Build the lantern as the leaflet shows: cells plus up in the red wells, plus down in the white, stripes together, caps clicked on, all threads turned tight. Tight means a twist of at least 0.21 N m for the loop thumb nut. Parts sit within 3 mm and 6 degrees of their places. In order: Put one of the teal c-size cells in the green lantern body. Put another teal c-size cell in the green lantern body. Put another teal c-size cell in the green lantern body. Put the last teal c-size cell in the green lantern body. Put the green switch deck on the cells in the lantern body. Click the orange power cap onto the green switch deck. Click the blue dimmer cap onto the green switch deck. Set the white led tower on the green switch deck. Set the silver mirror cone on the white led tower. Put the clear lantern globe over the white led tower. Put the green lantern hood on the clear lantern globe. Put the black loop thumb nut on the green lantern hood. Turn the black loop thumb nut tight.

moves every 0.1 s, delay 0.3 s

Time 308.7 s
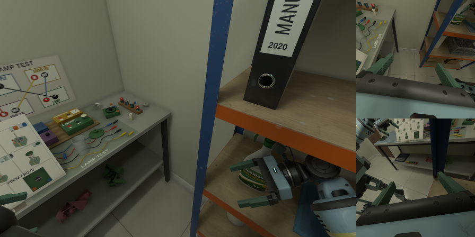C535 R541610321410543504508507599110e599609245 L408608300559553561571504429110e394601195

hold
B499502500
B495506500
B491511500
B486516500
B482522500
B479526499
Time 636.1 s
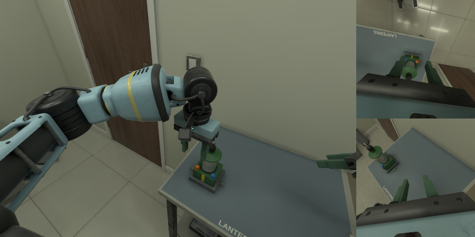C535 R603592328473575560591500541038e638565222 L511592335500600500418500558052e436551326

hold
hold
hold
hold
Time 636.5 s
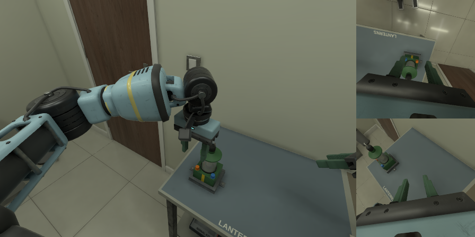C535 R603592328473575560591500541038e638565222 L511592334500600500418500558052e436551326

hold
hold
hold
hold
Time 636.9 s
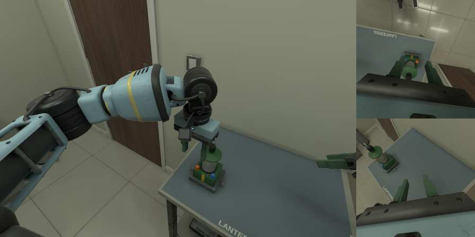C535 R603592328473575560591500541038e638565222 L511592335500600500418500558052e436551326

done
